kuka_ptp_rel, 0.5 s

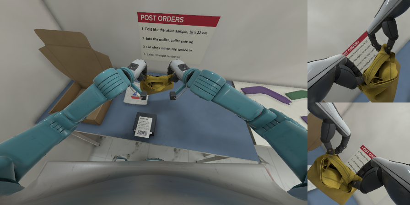R joints 49 34 -55 131 9 -79 54, 488 -76 286, 45 13 -88, 85 25 47, 5, tips 17 37 124, 20 57 126, 4 57 125. L joints 43 25 -50 129 5 -82 46, 488 52 286, 45 -14 -88, -84 26 -47, 0, tips 17 -44 123, 17 -59 124, 4 -56 126. Torso joints 375. Base. Camera 118 1 619, 56 1 -83, 1 -100 0

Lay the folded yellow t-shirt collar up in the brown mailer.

R: PTP_REL {A1 -0.14, A2 0.35, A3 0.15, A4 0.18, A5 0.11, A6 0.22, A7 0.06}
R: GRIP(0.0)
L: PTP_REL {A1 0.12, A2 -0.28, A3 -0.18, A4 -0.10, A5 -0.18, A6 -0.21, A7 -0.03}
SET_base({forward 24.6, left 143.8, turn_left 6.78})
